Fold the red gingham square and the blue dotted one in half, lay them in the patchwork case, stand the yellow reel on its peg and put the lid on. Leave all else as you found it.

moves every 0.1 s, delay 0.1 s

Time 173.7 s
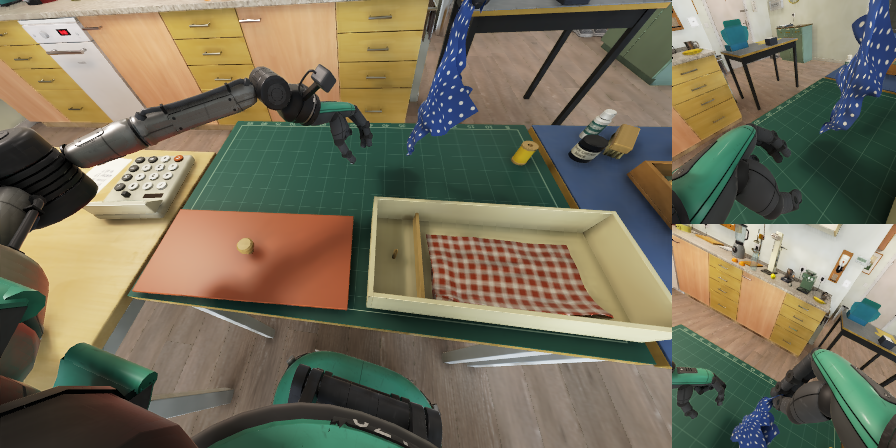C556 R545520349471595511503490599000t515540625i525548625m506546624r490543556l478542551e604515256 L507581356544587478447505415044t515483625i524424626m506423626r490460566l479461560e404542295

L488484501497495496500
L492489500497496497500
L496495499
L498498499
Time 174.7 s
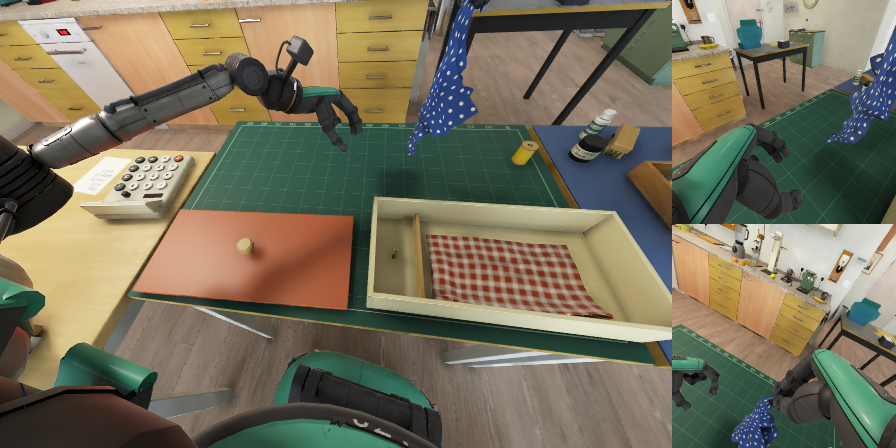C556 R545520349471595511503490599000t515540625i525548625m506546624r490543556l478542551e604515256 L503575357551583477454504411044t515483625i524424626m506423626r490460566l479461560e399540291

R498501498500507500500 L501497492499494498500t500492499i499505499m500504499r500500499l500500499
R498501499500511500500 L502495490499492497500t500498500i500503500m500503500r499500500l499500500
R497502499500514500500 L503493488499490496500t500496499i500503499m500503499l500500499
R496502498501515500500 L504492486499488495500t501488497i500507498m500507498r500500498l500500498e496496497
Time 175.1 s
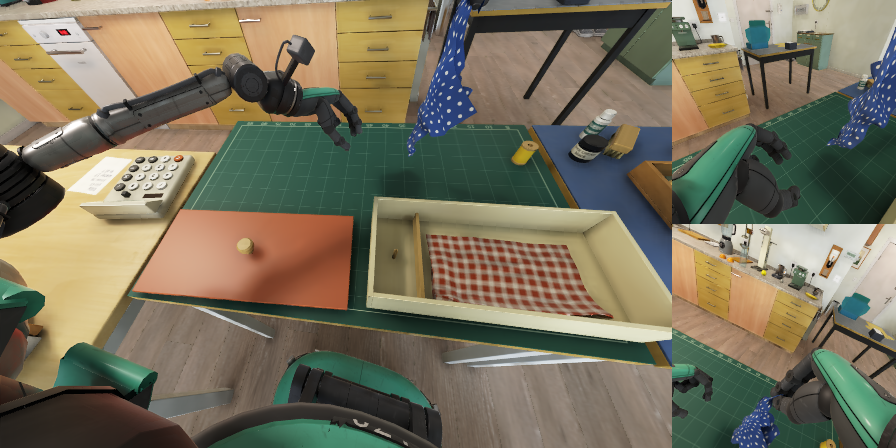C556 R545520349472595513513490599000t516540625i525548625m506545624r490543556l478542551e604514256 L503573354555581480461504408035t515478624i523428625m506427625r490460565l479461559e397539290

R496502498501516500500 L504492485498488495500t500498500i500502500m500502500r501500500l501500500
R497501498500517500500 L504492485498488495500t500493499i500503500m500504499r500500499l501500499
R497502499500517500500 L504493485498488495500t499506502i500496501m500497501r500500502l500500501
R496502499500516500500 L504492485498488494500r500500501l500500501
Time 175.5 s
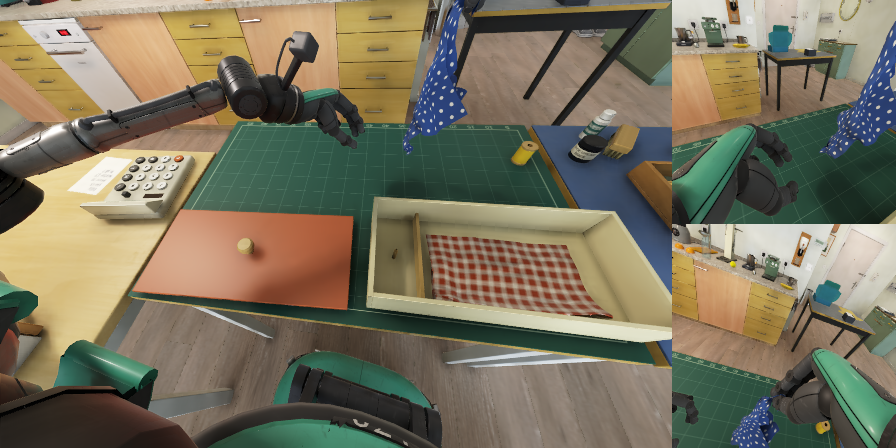C556 R544521349476595520535489593000t516540625i525548625m506545624r490543556l478542551e601512258 L505570349563577489477504403026t515472623i524432625m506431624r490460565l479461558e394538287

R496502499500516500500 L505491485498488494500
R496502499500516500500e484493511 L505492484498488495500
R496503499500517499500e483491510 L505492485498487495500
R496502499500517499500 L505493486498487495500
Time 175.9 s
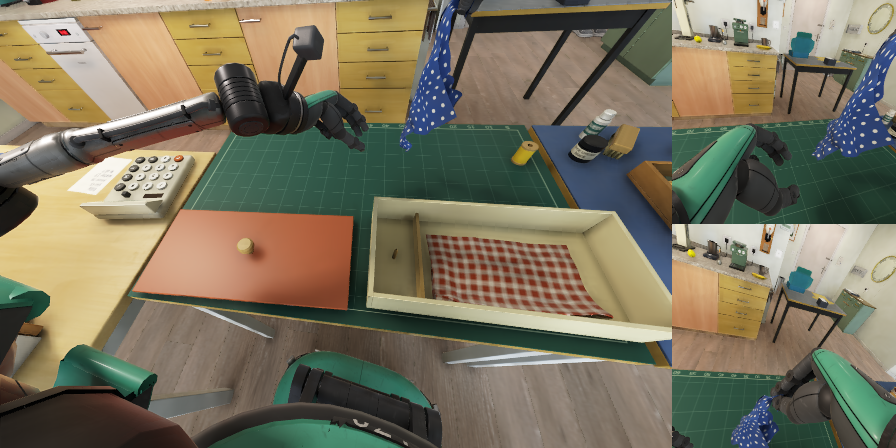C556 R543522350481595525556490582000t516540625i525548625m506544624r490543556l478542551e597509260 L508566344570571498495503400033t515477625i524429625m506429625r490460566l479461559e393539285

R496502499500516500500 L506493486499488495500
R496502499499516500500 L507493487500488495500
R496503499499517500500 L508494489500488496500
R496503499500517500500 L509495491501488496500
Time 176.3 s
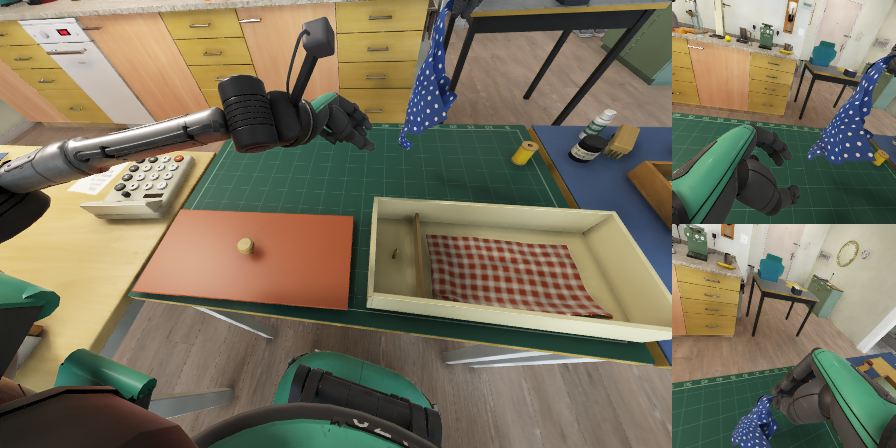C556 R542523350488595529574490566000t516540625i525548625m506544624r490543556l478542551e590506264 L510563339574566511513501401033t515477625i524429625m506429625r490460566l479461559e395541287

R496503500500516500500 L510496491501487496500
R496502500500516500500 L511496491501487496500e525508518
R495503499500516500500e476493508 L511496492501487496500
R495503499500517499500e474488505 L511495492502488497500
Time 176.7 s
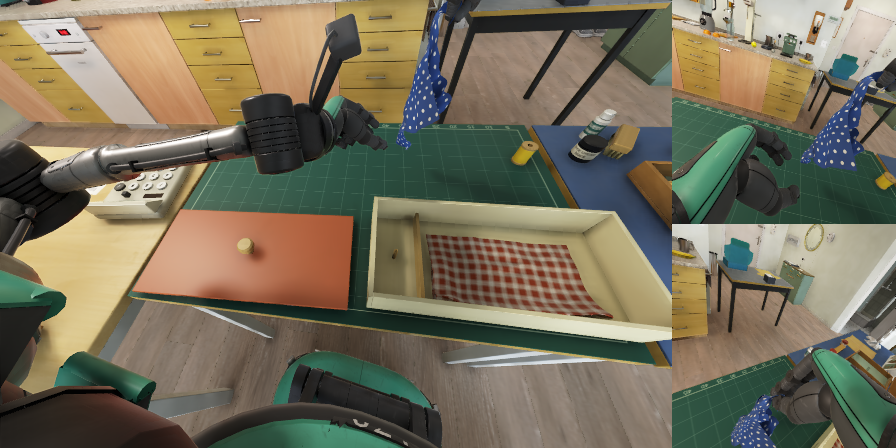C556 R540523350495595530588490546000t516540625i525549625m506543623r490543556l478542551e582504268 L514561336575562525532501405033t515477625i524429625m506429625r490460566l479461559e402544293

R496502499500517499500e472488505 L511495491502488497500
R496503499500516500500e472492506 L511496491501488497500
R496502500500514500500e473494505 L510496492501488497500
R497502500500512500500e475495504 L509497493501490497500
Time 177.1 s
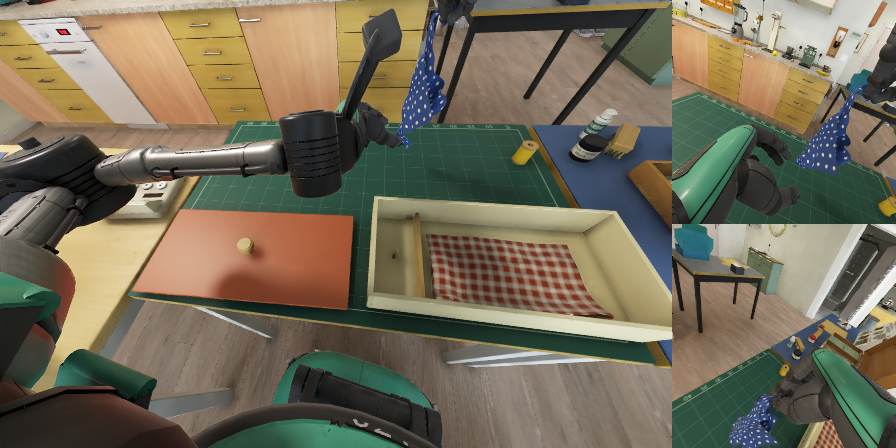C556 R539524351503595531597489524000t516540625i525549625m506543623r490543556l478542551e572499269 L519558334572557540548501412033t515477625i524429625m506429625r490460566l479461559e414547299

R498501499500509500500 L506498495501493498500
R498501498500506500500e485498502 L504499497501496499500
R499501498500503500500
L501500498500499500500
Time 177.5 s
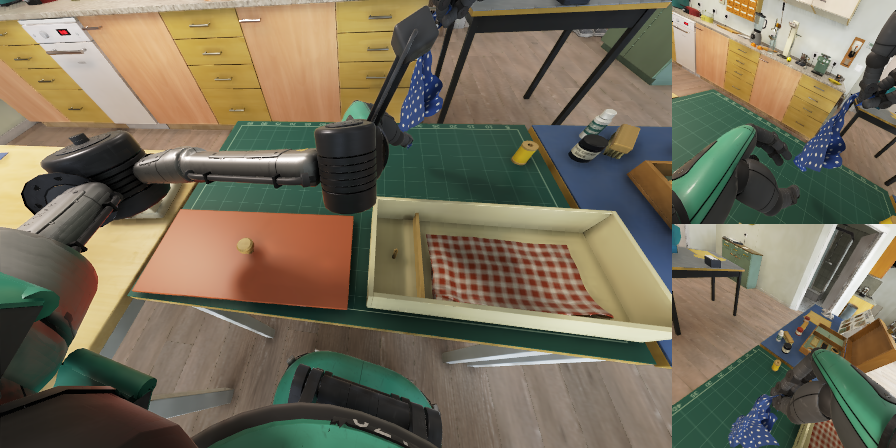C556 R538525351507595530599489510000t516540625i525549625m506543623r490543556l478542551e565496270 L522557332569554548557500418033t515477625i524429625m506429625r490460566l479461559e422549303

hold
hold
hold
L499500499
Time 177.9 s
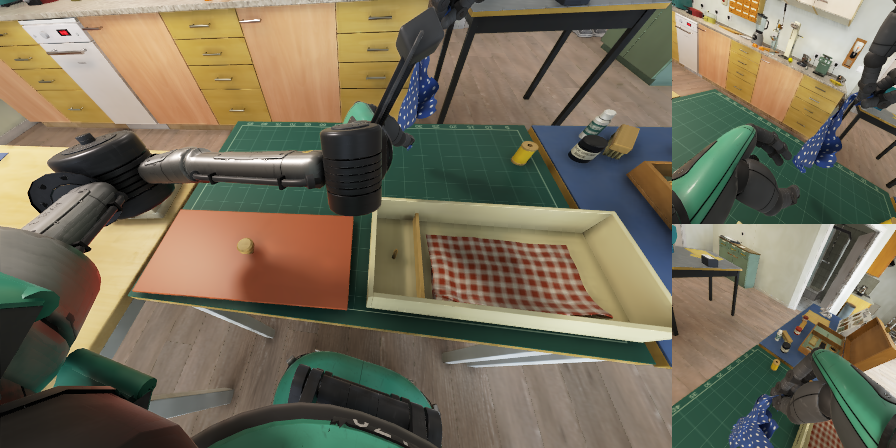C556 R538525351507595530599489509000t516540625i525549625m506543623r490543556l478542551e564495269 L522557332568555549558500419033t515477625i524429625m506429625r490460566l479461559e423549303

R500501498
hold
hold
R500501498
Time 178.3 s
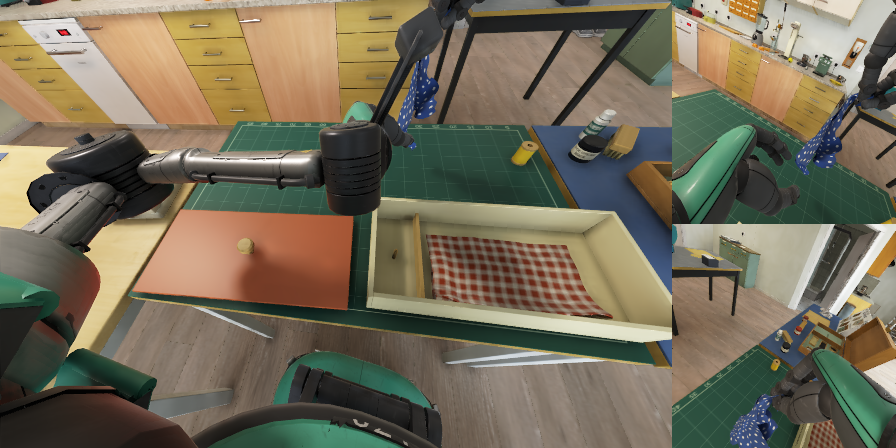C556 R538525351507595530599489509000t516540625i525549625m506543623r490543556l478542551e565495269 L522557332568554549558500419033t515477625i524429625m506429625r490460566l479461559e423549303

hold
hold
hold
hold
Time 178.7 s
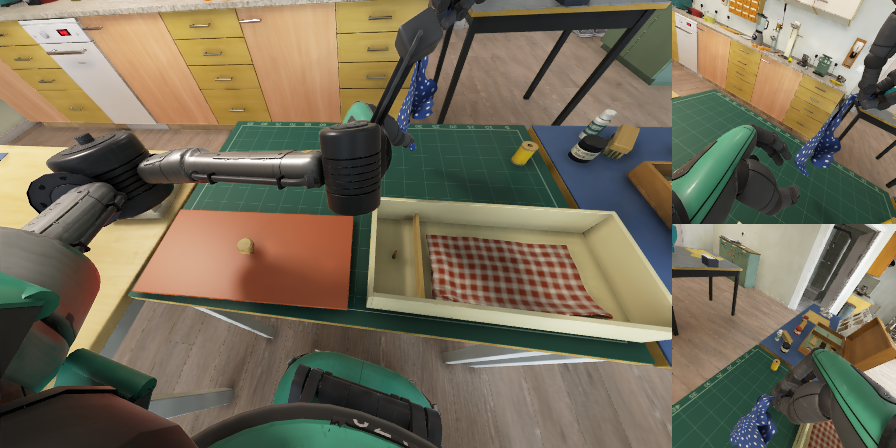C556 R538525351507595530599489510000t516540625i525549625m506543623r490543556l478542551e565495269 L522557332568555549558500419033t515477625i524429625m506429625r490460566l479461559e423549303

hold
hold
hold
hold
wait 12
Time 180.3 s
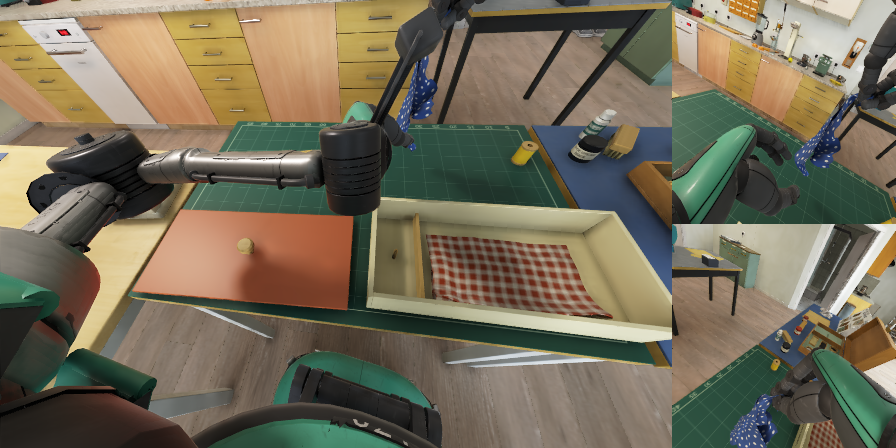C556 R538525351507595530599489510000t516540625i525549625m506543623r490543556l478542551e565496269 L522557332568555549558500419033t515477625i524429625m506429625r490460566l479461559e423549303

hold
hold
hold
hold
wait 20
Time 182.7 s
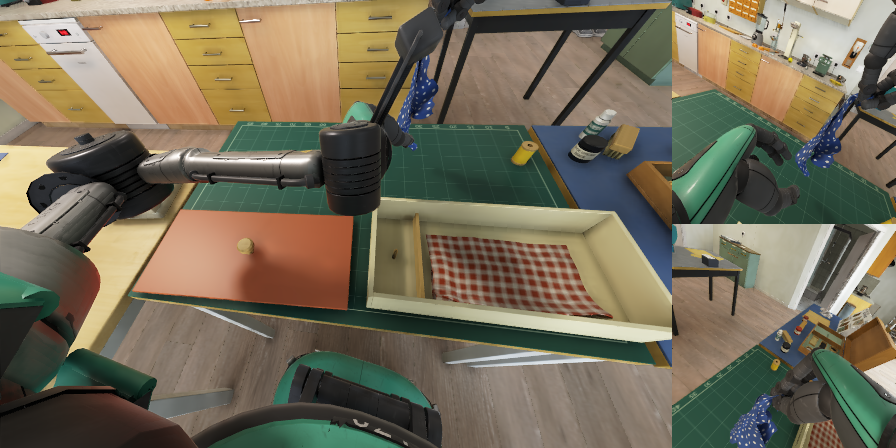C556 R538525351507595530599489510000t516540625i525548625m506543623r490543556l478542551e565495269 L522557332568555549558500419033t515477625i524429625m506429625r490460566l479461559e423549303

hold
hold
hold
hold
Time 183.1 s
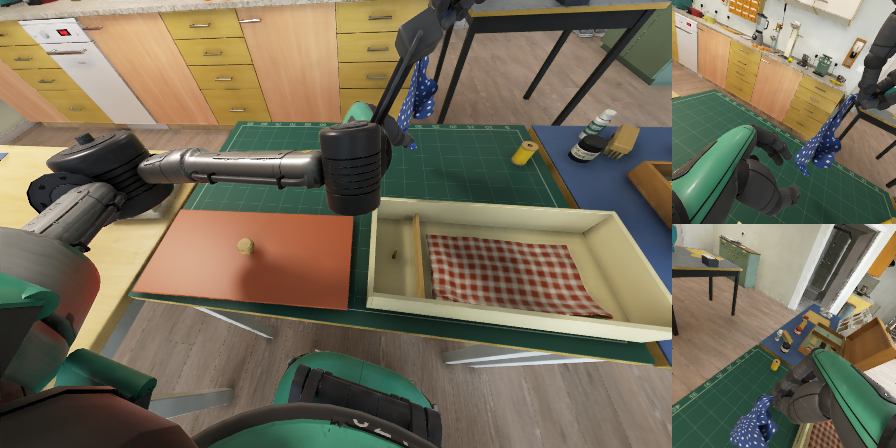C556 R538525351507595530599489510000t516540625i525549625m506543623r490543556l478542551e565496269 L522557332568555549558500419033t515477625i524429625m506429625r490460566l479461559e423549303

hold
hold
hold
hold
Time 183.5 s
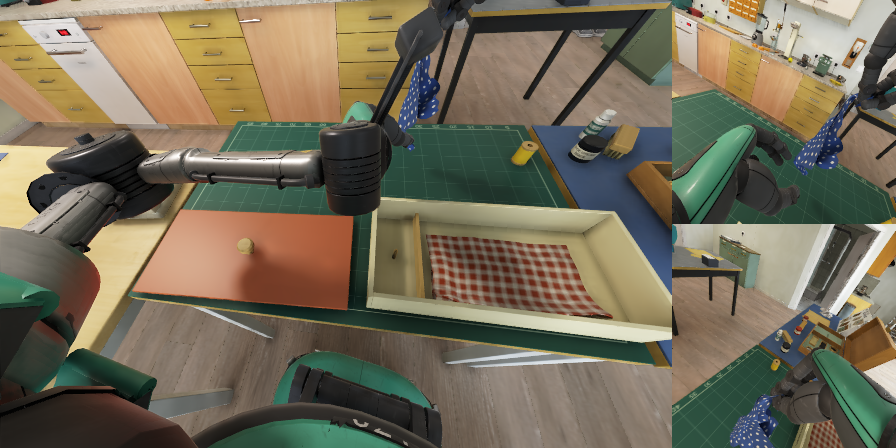C556 R538525351507595530599489510000t516540625i525549625m506543623r490543556l478542551e565496269 L522557332568555549558500419033t515477625i524429625m506429625r490460566l479461559e423549303

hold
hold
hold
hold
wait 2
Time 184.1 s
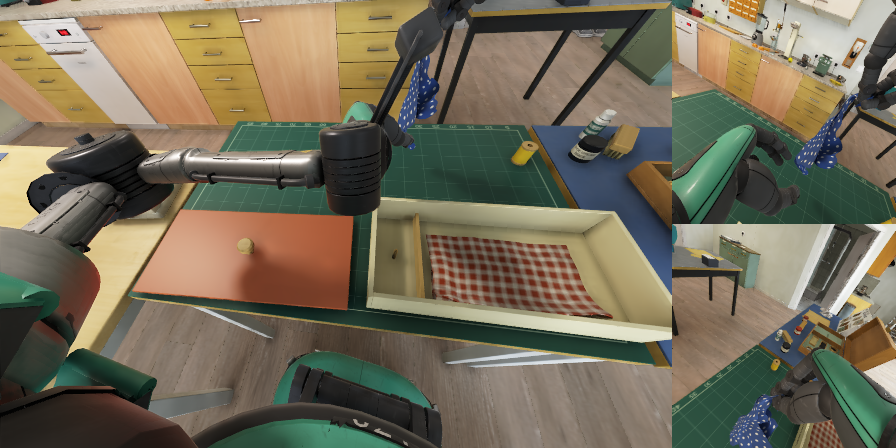C556 R538525351507595530599489510000t516540625i525549625m506543623r490543556l478542551e565496269 L522557332568555549558500419033t515477625i524429625m506429625r490460566l479461559e423549303

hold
L507502506t501500500i500501500m500501500
L515504514
L521505521
L523505524e518500505
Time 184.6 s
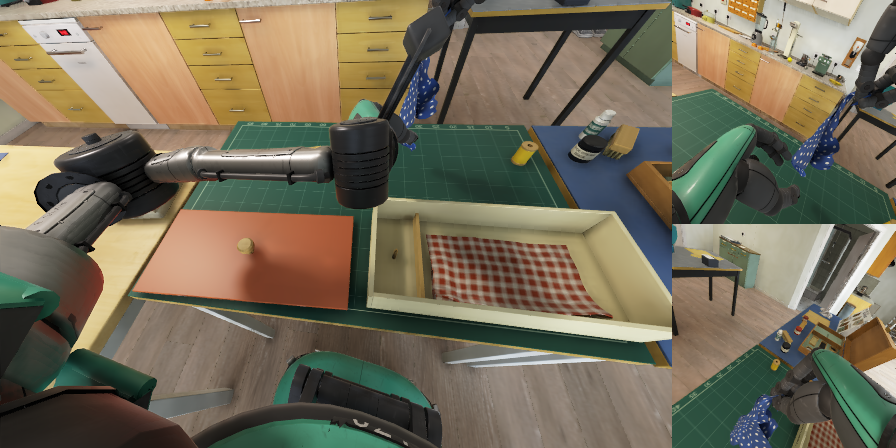C556 R538525351507595530599489510000t516540625i525549625m506543623r490543556l478542551e565496270 L525558335568554549558500419033t515477625i524430625m506429625r490460566l479461559e426550304

L516504521
L508501516
L503500512
L502499509
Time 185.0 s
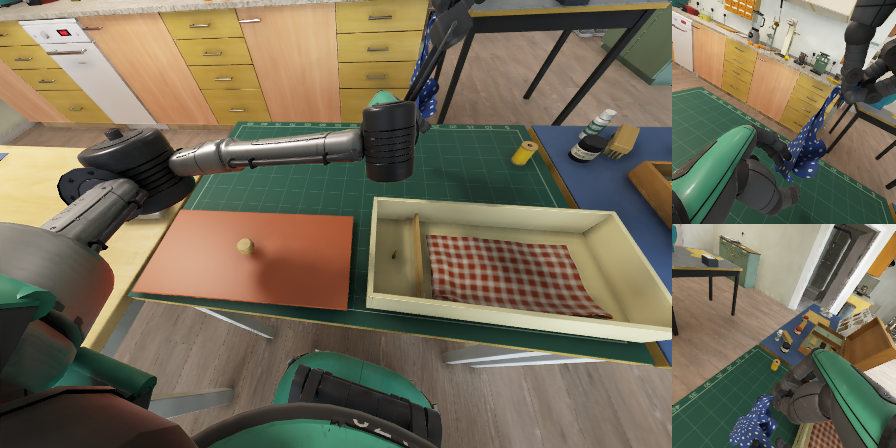C556 R538525351507595530599489509000t516540625i525549625m506543623r490543556l478542551e565496269 L532560344568555549558500419033t515477625i524430625m506430625r490460566l479461559e431549305

L502500504
L501500501
hold
Lt500496500i500502500m500502500
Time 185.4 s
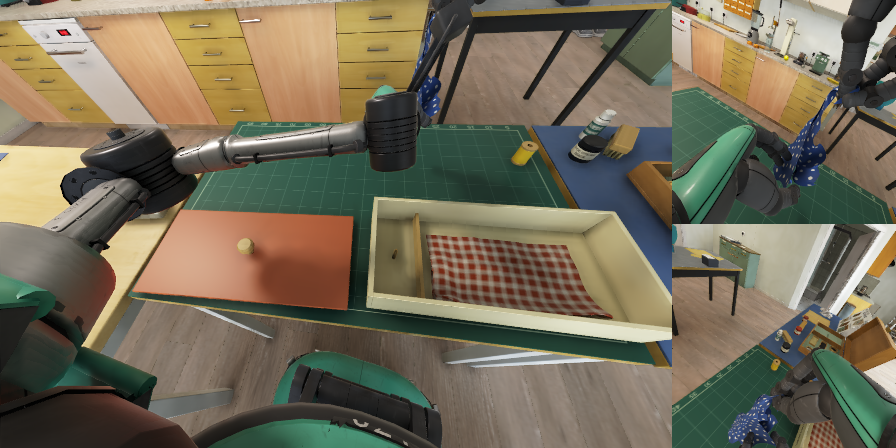C556 R538525351507595530599489510000t516540625i525549625m506543623r490543556l478542551e565496269 L532559347568555549558500419033t515477625i524430625m506430625r490460566l479461559e431549305

Lt500494500i500504500m500505500
Li500504500
Lt500495500i500504500m500505500
Lt500495500i500504500m500505500
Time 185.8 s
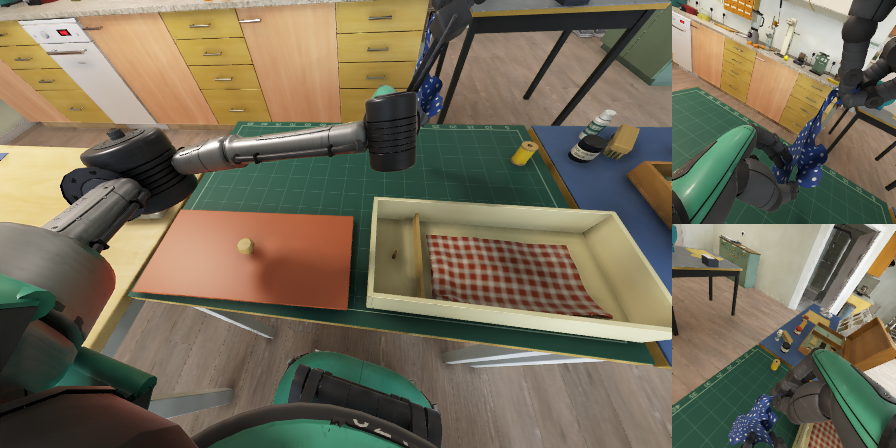C556 R538525351507595530599489510000t516540625i525549625m506543623r490543556l478542551e565496269 L532559347568554549558500419023t515472625i524434625m506434625r490460566l479461559e431549305

Lt499495500i500505500m500505500
Lt499495500i500505500m500505500
Lt500495500i500505500m500505500
Lt500495500i500505500m500505500
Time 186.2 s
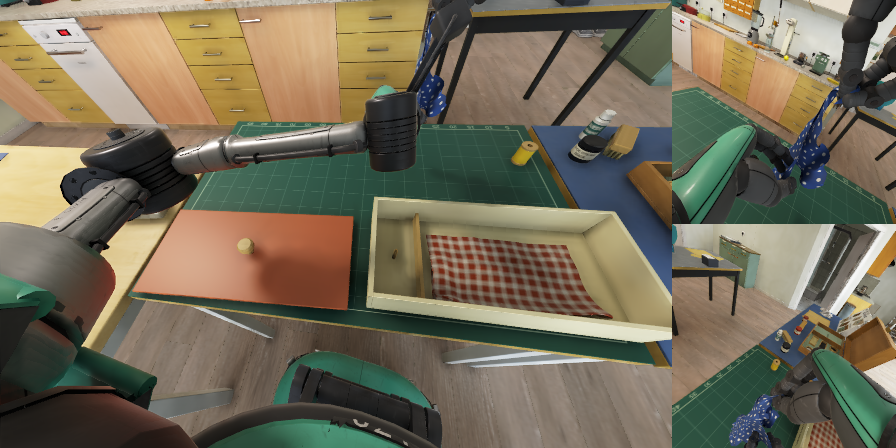C556 R538525351507595530599489509000t516540625i525549625m506543623r490543556l478542551e565496269 L532559347568554549558500419010t515466625i524440625m506441625r490460566l479461559e431549305

Lt500495500i500505500m500505500
Lt500495500i500505500m500505500
Lt500494500i500505500m500505500
Lt500494500i500506500m500505500
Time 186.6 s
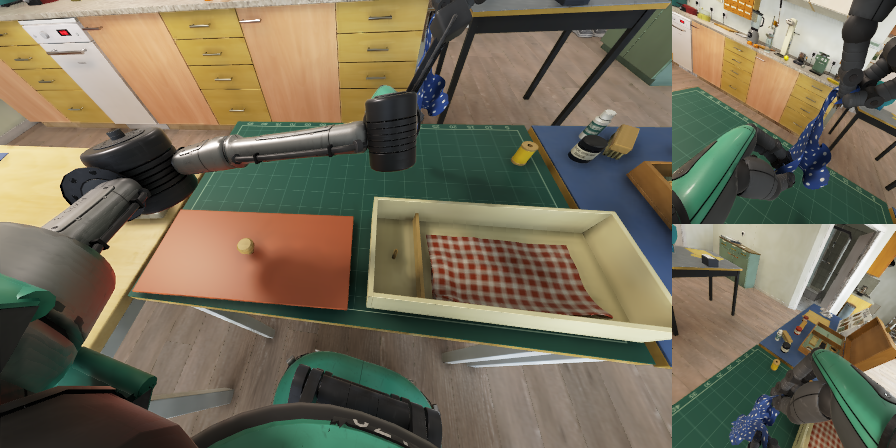C556 R538525351507595530599489509000t516540625i525549625m506543623r490543556l478542551e565496269 L532559347568554549558500419000t515460625i524446626m506447626r490460566l479461559e431549305

Lt500493499i500506499m500506499
Lt500495499i499505499m500503499
Lt500485495i498508497m499508496r500500499l500500499
Lt501478492i497511496m498512494r500500497l500500497
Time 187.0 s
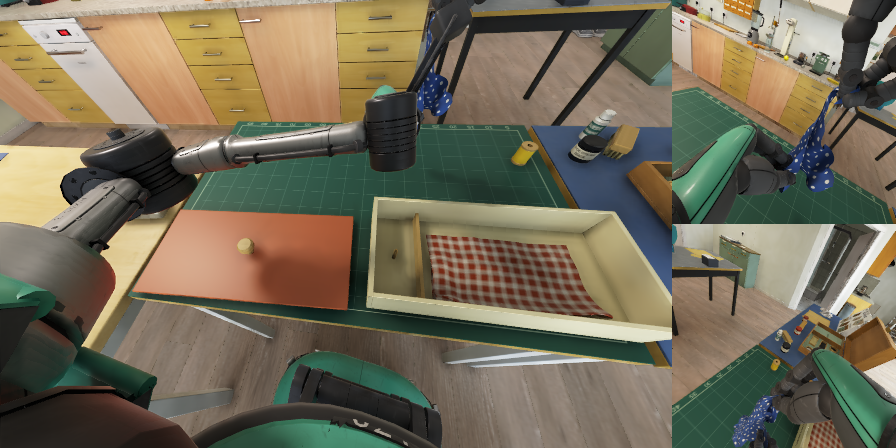C556 R538525351507595530599489510000t516540625i525549625m506543623r490543556l478542551e565496269 L532559347568554549558500419000t515460626i525449626m507448627r490460566l479461559e431549305

Lt502473490i496513495m498513493l501500497
Lr500500497
Lm501510495r500500497l501499498
Lr500500497l501499498
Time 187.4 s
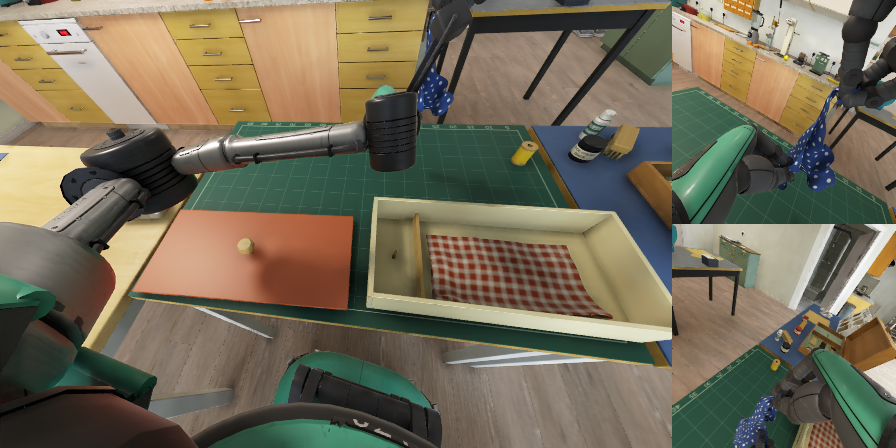C556 R538525351507595530599489510000t516540625i525549625m506543623r490543556l478542551e565496269 L532559347568554549558500419000t515456625i525450626m503453624r490460562l479461556e431549305

Lr500500497l500500498
Lt501475490r500500497l500500498
Lm498511494l500500498
Lr500499498l500499498
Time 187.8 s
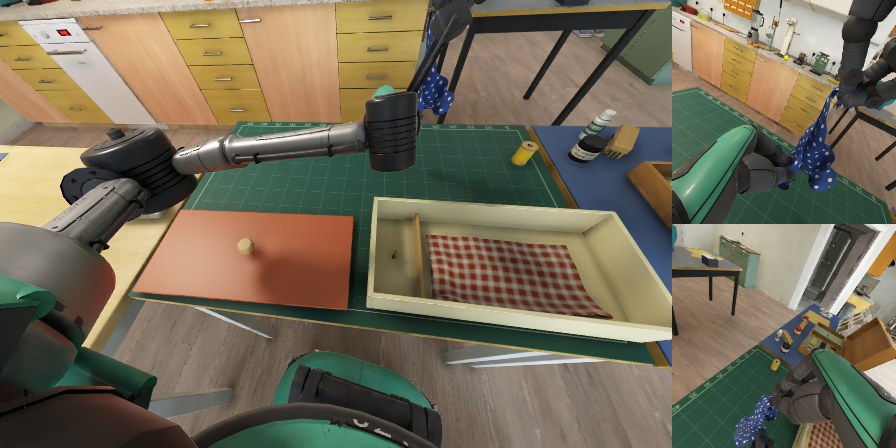C556 R538525351507595530599489510000t516540625i525549625m506543623r490543556l478542551e565496269 L532559347568554549558500419000t517456625i526450626m507452626r491460559l479460553e431549305

hold
Li495513495l500499499
Lr499499499l500499499
hold
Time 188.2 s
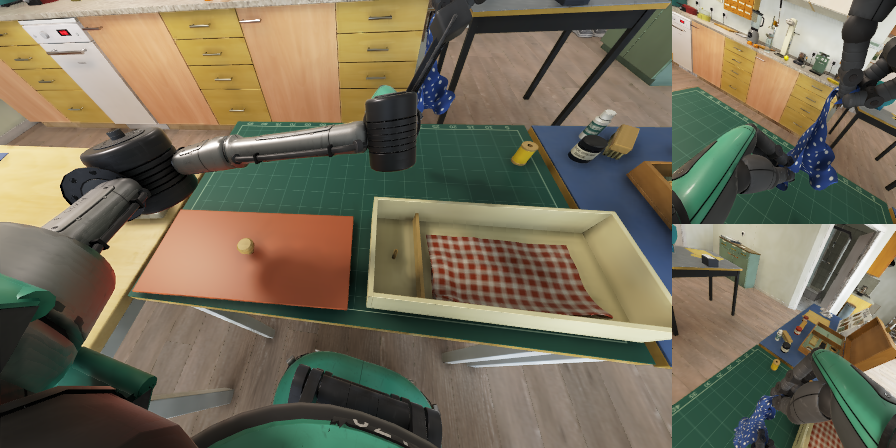C556 R538525351507595530599489510000t516540625i525549625m506543623r490543556l478542551e565496269 L532559347568554549558500419000t516456625i526450626m505453625r491459557l479459552e431549305

Lr499499499
Lr500498499
hold
hold
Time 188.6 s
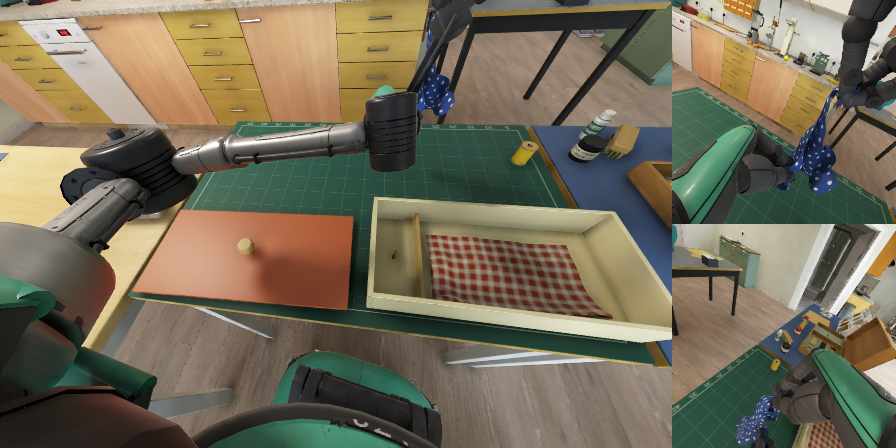C556 R538525351507595530599489510000t516540625i525549625m506543623r490543556l478542551e565496269 L532559347568554549558500419000t516456625i527451625m505453625r490457556l478458551e431549305

hold
hold
hold
hold
